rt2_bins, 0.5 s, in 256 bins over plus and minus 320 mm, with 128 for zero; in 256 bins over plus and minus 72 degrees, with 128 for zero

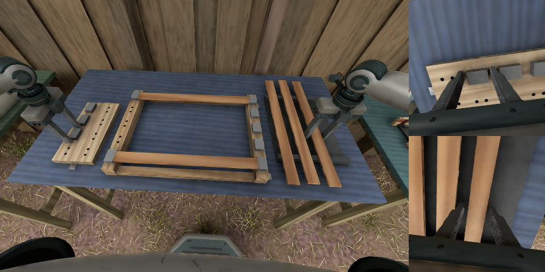R 554 -396 25, 0 0 -100, -1 -100 0, 55. L 511 522 32, 0 0 -100, 100 0 0, 58. Base. Head 3 54. Camera 128 4 576, 59 3 -81, 5 -100 0

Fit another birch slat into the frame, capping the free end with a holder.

0 128 128 128 128 128 128 200 128 128 128 128 128 128 187 128 128 128 128 128
